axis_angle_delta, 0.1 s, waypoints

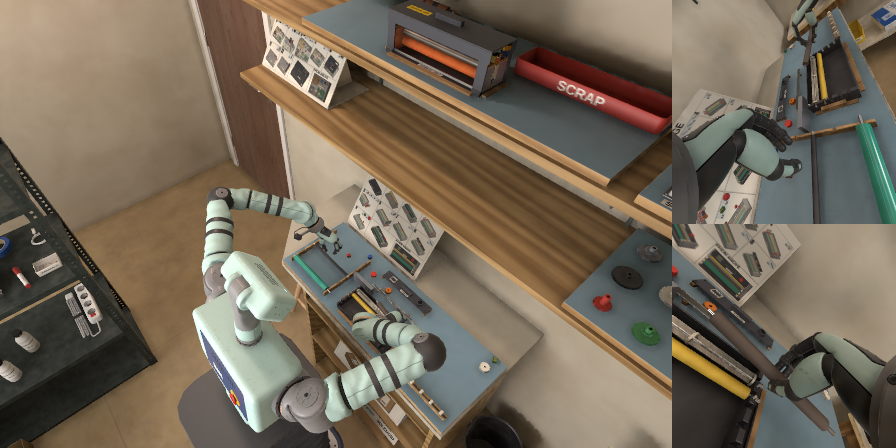R 486 -113 101, 24 -3 -97, 96 -14 24, 12, tips 12 27 104, 18 52 105, 3 52 105. L 496 254 151, 0 0 -100, -57 82 0, 21, tips 12 -22 104, 18 -56 105, 3 -56 106. Base. Camera -93 -564 1418, 40 53 -74, 78 -63 -3

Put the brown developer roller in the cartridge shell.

right position: -1.3 5.0 -0.4; rotation: -0.09 -0.90 0.43 13.2; gripper: 0.0; thumb: 0.1 1.6 -0.6; index: 0.0 -1.0 -0.3; middle: 0.1 -0.6 -0.3
left position: 0.0 0.1 0.0; gripper: 2.2; thumb: 0.0 0.0 0.0; middle: 0.0 -0.1 -0.1
base: 0.0 -0.1 0.0
